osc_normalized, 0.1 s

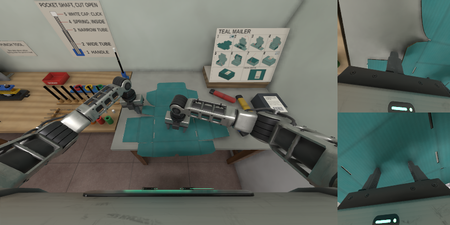R 390 -42 775, 1 0 -100, -24 -97 0, 76. L 498 178 784, 0 -12 -99, 1 -99 12, 0. Base. Head 0 55. Camera 111 -1 1325, 57 0 -82, 0 -100 0

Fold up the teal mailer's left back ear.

[0.011, -0.007, 0.037, 0.000, 0.000, 0.000, -0.39, 0.000, 0.000, 0.000, 0.000, 0.000, 0.000, 0.99, 0.000, 0.000, 0.000, 0.000, 0.000]
